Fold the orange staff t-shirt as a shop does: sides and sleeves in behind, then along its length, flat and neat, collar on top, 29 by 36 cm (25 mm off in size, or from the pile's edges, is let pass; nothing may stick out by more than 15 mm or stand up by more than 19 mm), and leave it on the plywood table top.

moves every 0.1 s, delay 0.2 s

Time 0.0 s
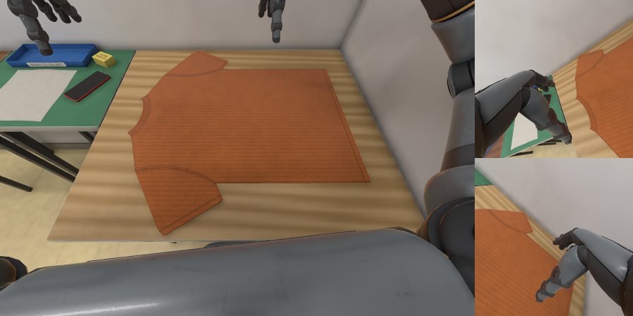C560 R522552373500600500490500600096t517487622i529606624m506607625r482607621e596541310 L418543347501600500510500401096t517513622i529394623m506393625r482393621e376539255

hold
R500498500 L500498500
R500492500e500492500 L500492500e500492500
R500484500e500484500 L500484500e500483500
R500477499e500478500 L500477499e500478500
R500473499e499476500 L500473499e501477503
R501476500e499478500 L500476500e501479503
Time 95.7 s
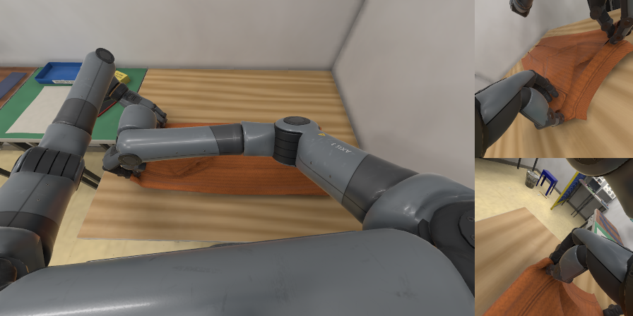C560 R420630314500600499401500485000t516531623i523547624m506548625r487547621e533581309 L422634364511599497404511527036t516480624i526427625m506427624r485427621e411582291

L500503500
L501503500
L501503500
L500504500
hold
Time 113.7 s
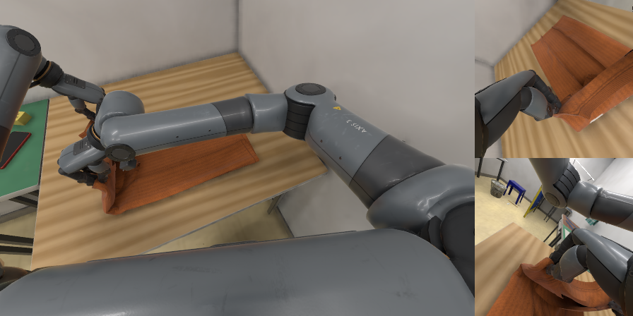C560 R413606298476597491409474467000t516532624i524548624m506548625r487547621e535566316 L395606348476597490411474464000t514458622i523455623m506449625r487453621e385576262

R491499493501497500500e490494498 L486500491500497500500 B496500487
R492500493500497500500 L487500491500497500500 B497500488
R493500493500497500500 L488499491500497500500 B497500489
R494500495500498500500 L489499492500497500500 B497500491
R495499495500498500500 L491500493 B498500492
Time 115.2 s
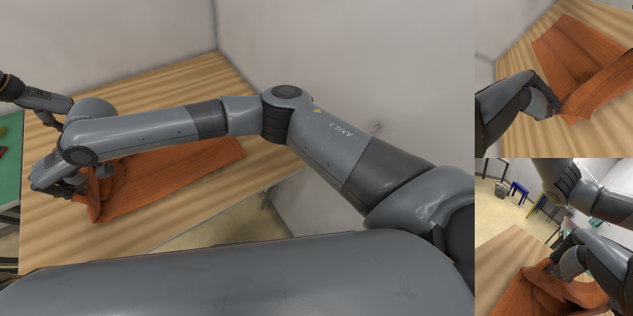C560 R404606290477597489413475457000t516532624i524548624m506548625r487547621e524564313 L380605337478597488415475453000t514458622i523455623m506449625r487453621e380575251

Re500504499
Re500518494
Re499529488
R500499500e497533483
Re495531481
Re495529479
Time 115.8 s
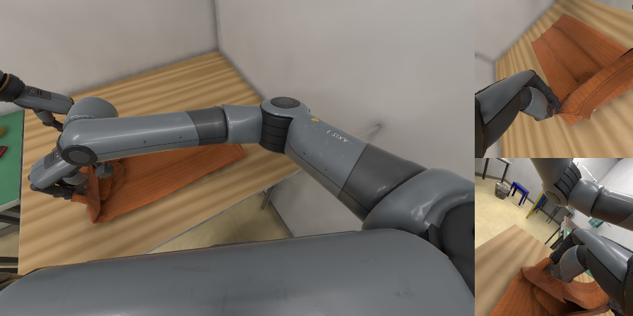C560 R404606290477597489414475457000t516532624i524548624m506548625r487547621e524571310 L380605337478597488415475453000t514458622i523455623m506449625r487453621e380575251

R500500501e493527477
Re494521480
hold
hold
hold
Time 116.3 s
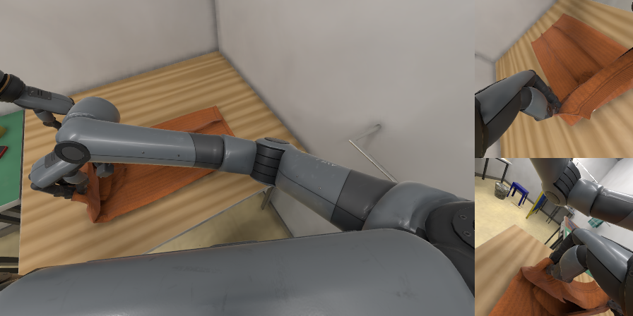C560 R404606290477597489414475457000t516532624i524548624m506548625r487547621e521586299 L380605337478597488415475453000t514458622i523455623m506449625r487453621e380575251

hold
hold
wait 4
R505498502 L505498502
R511497505501501499500e509497509 L511497505
R515496507501501498500e513492515 L515496508500499500500
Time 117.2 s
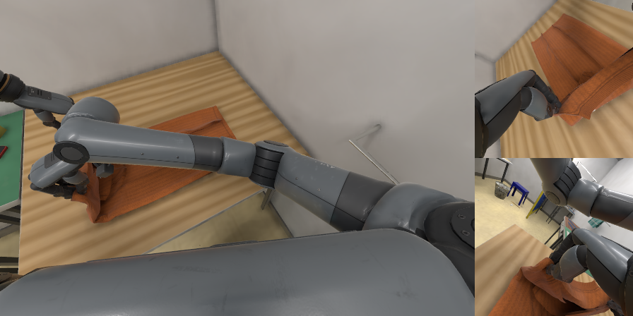C560 R404606290478597489414475457000t516532624i524548624m506548625r487547621e520587298 L380605337478597488415475453000t514458622i523455623m506449625r487453621e380575251

R517495508501501497500e515488518 L518495510
R518495509501501497500e517486519 L520494510500499500500
R519495509501501497500e518485519 L520494510
R520494510501501497500e518485517 L520494510500499500500
R520494510501501497500e517489513 L521494511
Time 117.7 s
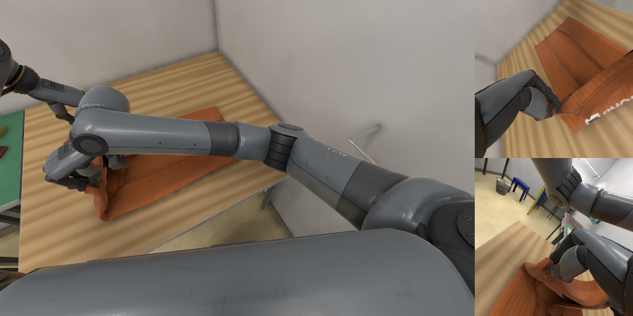C560 R413603294481598492412480458000t516532624i524548624m506548625r487547621e528582306 L389603342478597487416475452000t514458622i523455623m506449625r487453621e381575255

R521494510501501497500 L522494512501499501500
R521494511501501497500 L523494511501498500500
R521494511501501497500 L522493511
R519494510501501497500 L520494511500499500500
R518495509501501497500 L519495510
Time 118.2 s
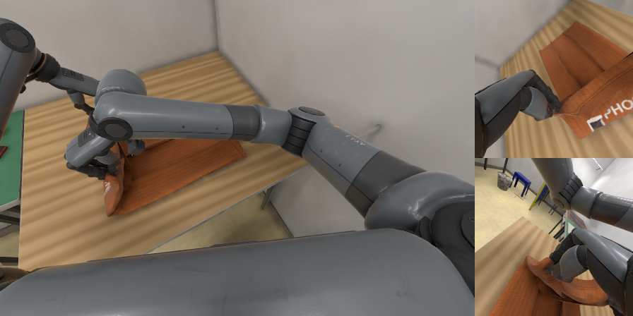C560 R425600300486599494410485459000t516532624i524548624m506548625r487547621e538577313 L401599348478597487417475450000t514458622i523455623m506449625r487453621e384576261

R516495508501501497500 L517495508500499500500
R514496507501500497500 L514495507
R511496505501500498500 L512496506
R507498503 L507498503
hold
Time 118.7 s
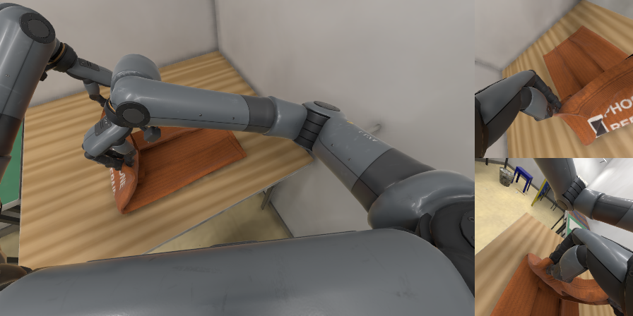C560 R434597305491600496409490460000t516532624i524548624m506548625r487547621e544576315 L410597353478597486418474449000t514458622i523455623m506449625r487453621e387576268

R500500500
hold
L500500500
hold
hold
L501500500
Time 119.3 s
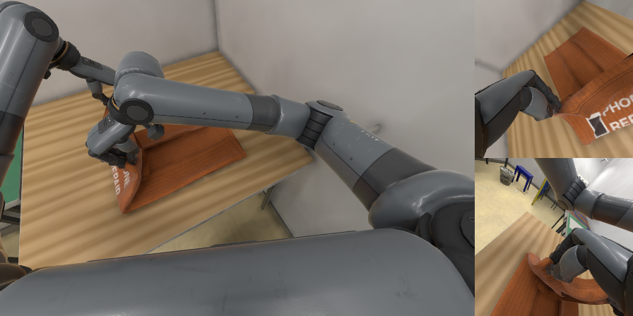C560 R435597306492600497409491461000t516532624i524548624m506548625r487547621e546576315 L411597353478597486418474449000t514458622i523455623m506449625r487453621e387576269

hold
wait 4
Re495510494
Re490525485
Re485533478
Re482533474
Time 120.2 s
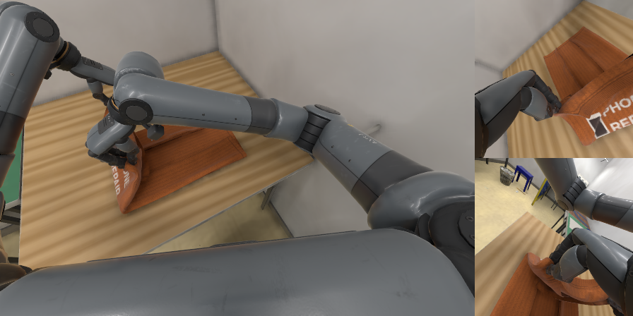C560 R435597305492600497409491460000t516532624i524548624m506548625r487547621e545578314 L411597353478597486418474449000t514458622i523455623m506449625r487453621e387576269

R500499501e479530471 L500499500
Re477526470
Re477522469
Re484513478
hold
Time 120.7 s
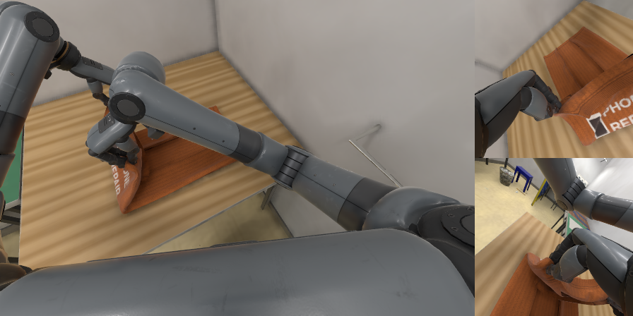C560 R435597306492600496409491460000t516532624i524548624m506548625r487547621e535594300 L411597354478597486418474449000t514458622i523455623m506449625r487453621e387576269

L500500500
L500500500
L500500500
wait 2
R504500501501501499500 L504500502500499501500
R509501504e509499506 L509501504
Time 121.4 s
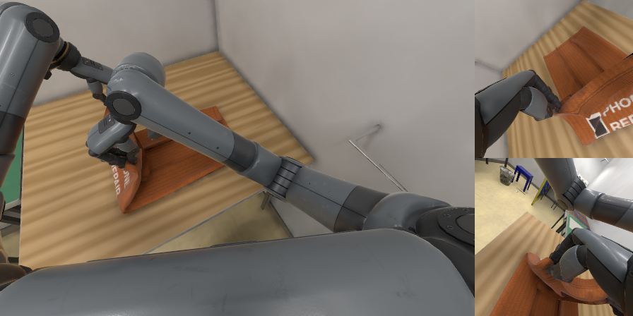C560 R435597306492600497409491460000t516532624i524548624m506548625r487547621e531598294 L411597353478597486418474449000t514458622i523455623m506449625r487453621e387576269

R513502506500501499500e516497511 L514501506
R516502508500501498500e520495514 L516501508
R517502509501501498500e521494515 L517502509500499500500
R517502508501502498500e523493515 L518502509
R518502508501502498500e523491514 L518502509501499500500
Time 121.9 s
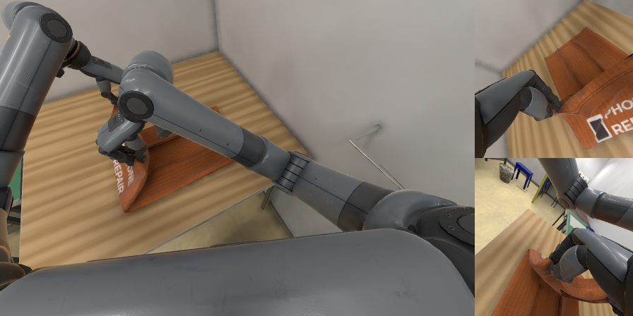C560 R440598308494600498408494462000t516532624i524548624m506548625r487547621e537597298 L416597356478596486419474448000t514458622i523455623m506449625r487453621e389576272

R518502508500501498500e522490513 L518502508501498500500
R517502508500501498500e521489512 L518502507
R516502508501501497500e517493508 L516501508
R514502507e512498503 L514502507
R512501505500501499500 L512501506500499500500
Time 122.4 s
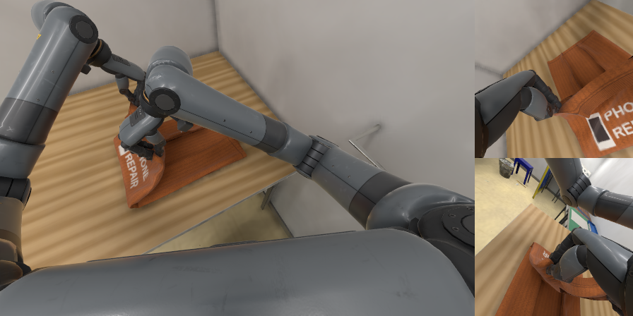C560 R450599313498600499407498464000t516532624i524548624m506548625r487547621e549592306 L426599361478597486420474446000t514458622i523455623m506449625r487453621e394577278

R507500503500501499500 L507501503
hold
R502499501 L502499500
L502499500
R502500501
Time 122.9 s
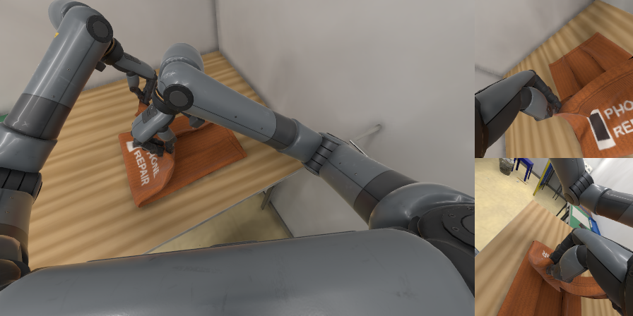C560 R455600315500600500406500465000t516532623i524548624m506548625r487547621e554591306 L431600363478597485420474445000t514458622i523455623m506449625r487453621e397578281

hold
hold
L502499500
hold
hold
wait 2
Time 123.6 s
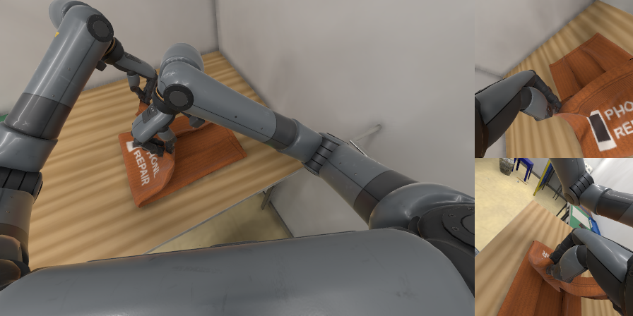C560 R455600315500600500406500465000t516532623i524548624m506548625r487547621e554592306 L432599363479597485420474445000t514458622i523455623m506449625r487453621e397578281

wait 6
Re492510491
Re482521481
R500500499e475524475 L500500498
Re473521474
Re472517473
Re472514472
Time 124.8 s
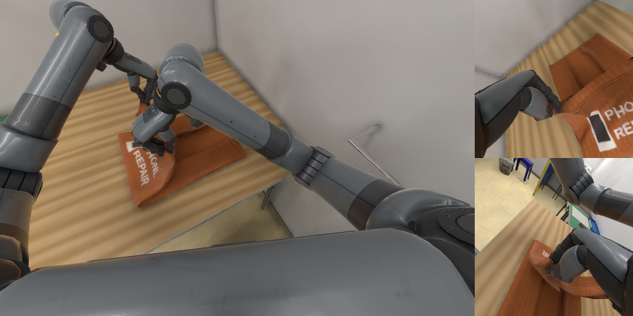C560 R455600315500600500406500465000t516532624i524548624m506548625r487547621e547599299 L431599363478597485420474445000t514458622i523455623m506449625r487453621e396578281

Re476509476
hold
hold
L500500501
hold
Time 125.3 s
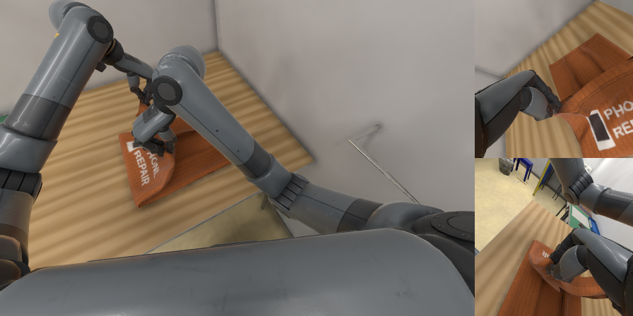C560 R455600315500600500406500466000t516532624i524548624m506548625r487547621e535605287 L431599363478597485420474445000t514458622i523455623m506449625r487453621e396578281

hold
hold
R501499500500501500500 L502499500 B500500501
R502499501 L504499501500501500500 B500500504
R503500502 L504499502 B500500507
R503500501500501500500 L504500502 B500500511
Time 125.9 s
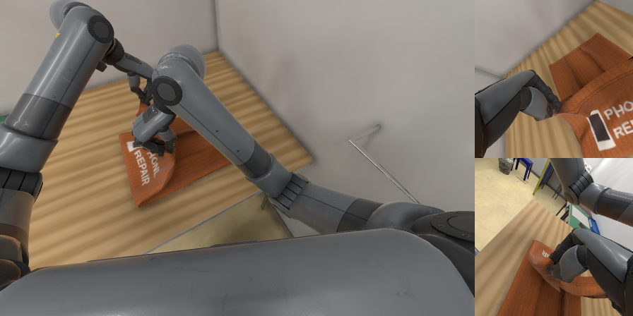C560 R455600315500600500406500466000t516532623i524548624m506548625r487547621e535605287 L432599363478597485420474445000t514458622i523455623m506449625r487453621e397578281

R504500501 L506500503500501500500 B500500514
R505500502500502500500 L509500504500502500500 B500500516
R508499504500503500500 L512500505500503500500 B500500517
R510499505500503500500 L515499506501503500500 B500500519
R511500505500503500500e503504497 L517499507501503500500 B500500520
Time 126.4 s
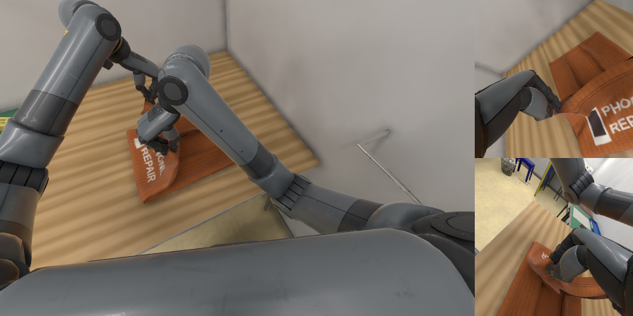C560 R458600316500600500405500469000t516532624i524548624m506548625r487547621e537606287 L436600365478597486419474448000t514458622i523455623m506449625r487453621e399577284

R512500505500504500500e504504496 L518500508500503501500 B500500522
R513499505500504499500e506503497 L519499508500504501500 B500500522
R514499506500504499500e507503498 L521499508500504500500 B500500522
R515500506500504500500 L522500508500504499500 B500500522
R515500506500504500500 L522500507500504500500 B500500522
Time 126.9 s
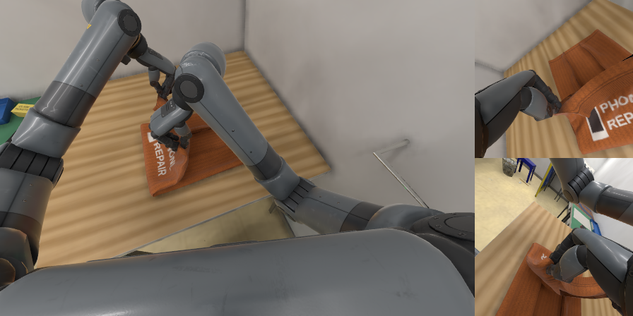C560 R464600319500600500403500475000t516532624i524548624m506548625r487547621e539608285 L445599370476596488416473453000t514458622i523455623m506449625r487453621e404576290

R514500505500504500500 L522500507500504500500 B500500521
R514500504500504500500 L522499507501504500500 B500500520
R514500504500504499500 L521499506501504500500 B500500518
R513499504500504499500 L520499505500504500500 B500500516
R513500504500504500500 L519500505500504500500 B500500514
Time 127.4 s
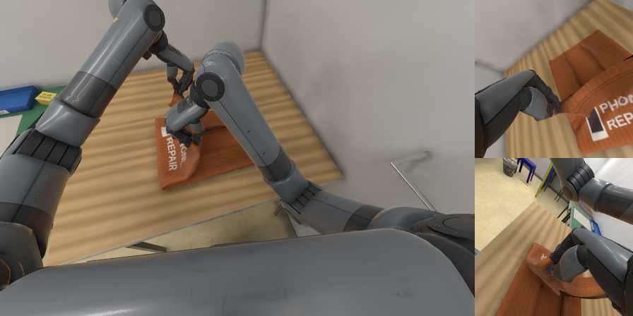C560 R472600322500600500402500483000t516532624i524548624m506548625r487547621e544609284 L457599374476597490412474460000t514458622i523455623m506449625r487453621e412575296

R512500503500503500500 L517500504500503500500 B500500511
R510500502500502500500 L515500503500503500500 B500500509
R508500502500502500500 L512499503 B500500506
R506499501500502500500 L509499502501502500500
R504499501 L508500502
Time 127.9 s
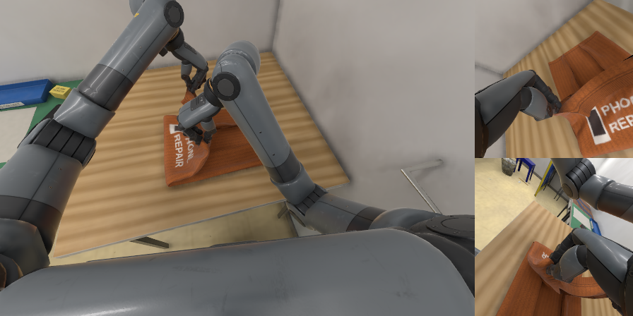C560 R478600324500600500401500488000t516532624i524548624m506548625r487547621e547611283 L467600376475596491410474466000t514458622i523455623m506449625r487453621e418573300

R504500501500501500500 L506500501500501500500
L504500501
R501500500 L502500500
hold
hold
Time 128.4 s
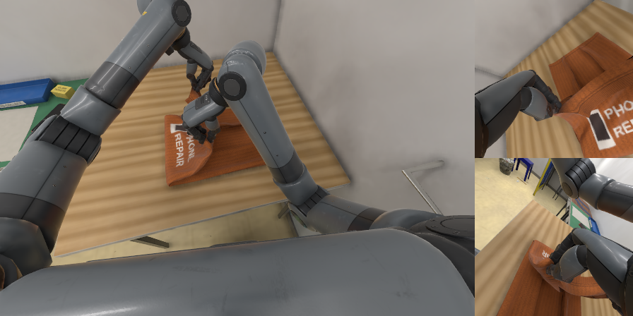C560 R480600324500600500400500491000t516532624i524548624m506548625r487547621e548611282 L470600377475597491409474467000t514458622i523455623m506449625r487453621e421572301

hold
hold
R506502501500501498500e510499504 L506502501500500499500
R512505502500503497500e521498507 L512505502501499498500
R517507503500504496500e526498507 L517507503501499498500
R519508504500504495500e528496507 L520508504501499497500
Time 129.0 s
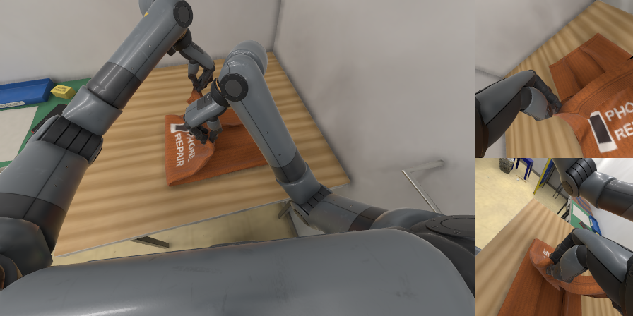C560 R482601325502600500400502492000t516532623i524548624m506548625r487547621e550611283 L472600377476597492409475467000t514458622i523455623m506449625r487453621e422573301

R519509505500504495500e528495507 L521508504502499496500
R519509504500504495500e528494506 L519508503502499497500
R517508503500503495500e527493506 L517508503501499497500
R514506503500502496500e523492505 L514506503501499497500
R508503502500502498500e513495503 L508503501
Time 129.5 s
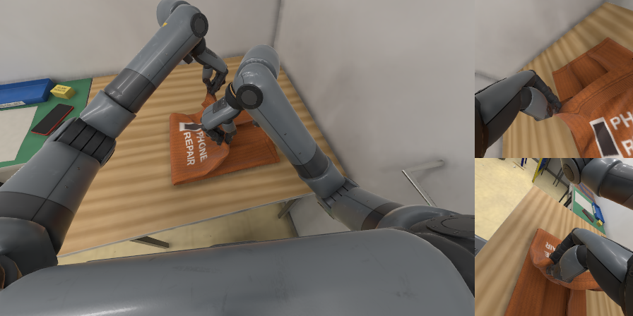C560 R493605327511599500401511499000t516532623i524548624m506548625r487547621e565609286 L482605379482598493408481465000t514458622i523455623m506449625r487453621e426575302

hold
hold
hold
hold
hold
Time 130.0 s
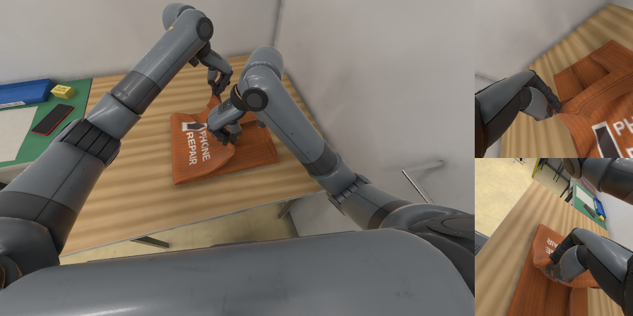C560 R496607328514599500401514501000t516532623i524548624m506548625r487547621e571607288 L485606380484599494408483464000t514458622i523455623m506449625r487453621e428576302

L500500500
L499500500
hold
hold
hold
R505504501e511497500 L505504501
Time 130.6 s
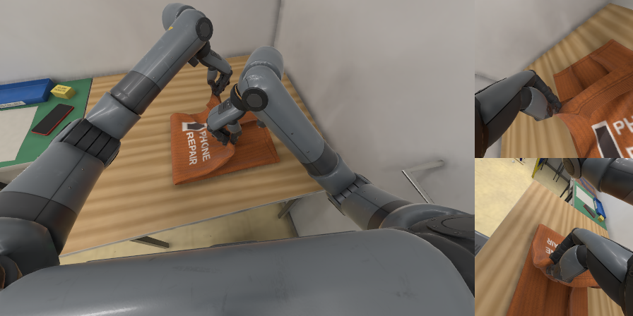C560 R496607328514599500401514501000t516532623i524548624m506548625r487547621e571607288 L485606380484599494408483464000t514458622i523455623m506449625r487453621e428576302

R510509502500501500500e522494499 L510509502501499499500
R515513502500502500500 L514513503501499498500
R517515503500502500500 L516515502501499497500
R516516503501502499500 L517515502501499497500
R516515503501502499500 L515515503501499498500
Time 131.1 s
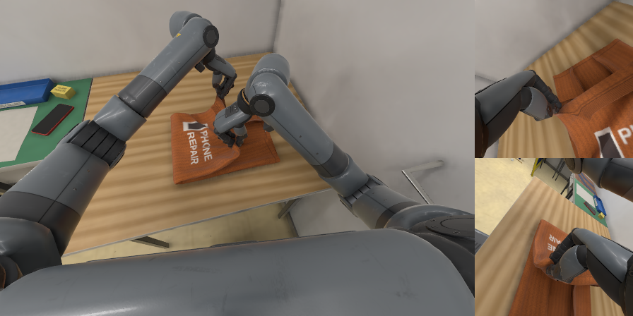C560 R500611328513599499401513503000t516532623i524548624m506548625r487547621e578606286 L490611381486599494408485463000t514458622i523455623m506449625r487453621e430577302

R514513502500502500500 L513513503501499498500
R512511502 L512510502501499498500
R506506501 L507506501
hold
R500499500
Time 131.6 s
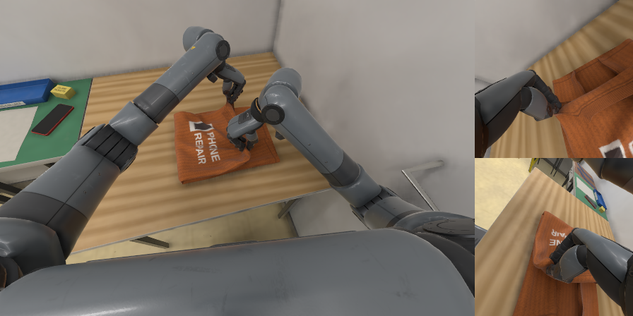C560 R508618330514599499401514506000t516532623i524548624m506548625r487547621e584607280 L497618383490599495409489461000t514458622i523455623m506449625r487453621e435580302

hold
hold
hold
R500500500
Re493505497
